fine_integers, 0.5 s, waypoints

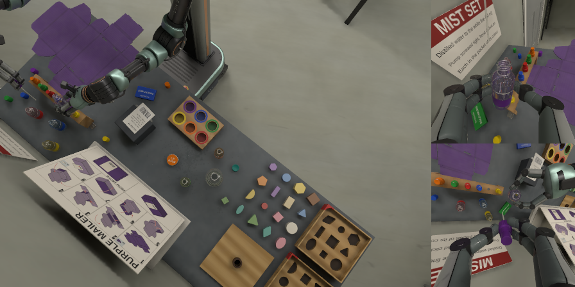R 682 -31 366, 11 41 -91, -25 89 37, 12, tips 0 -14 144, 12 15 146, -12 16 146. L 642 63 239, 52 -65 -56, -85 -44 -29, 30, tips 0 24 144, 12 -24 146, -12 -24 146. Base. Camera 562 696 1303, -13 -10 -99, -62 78 0
68202,-3053,36556,-3394,29030,6062,1201,0,-1398,14435,1152,1459,14614,-1151,1566,14643,64221,6286,23869,20853,-15067,13248,3030,0,2350,14441,1151,-2368,14603,-1152,-2412,14568,0,0,0

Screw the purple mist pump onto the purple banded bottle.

68312,-2664,35758,-3531,29031,6062,32,0,1217,13029,1151,-911,13518,-1152,-1009,13359,69515,4367,22529,20881,-15065,13273,1563,0,-551,13140,1152,48,13666,-1151,-112,13729,4,107,4
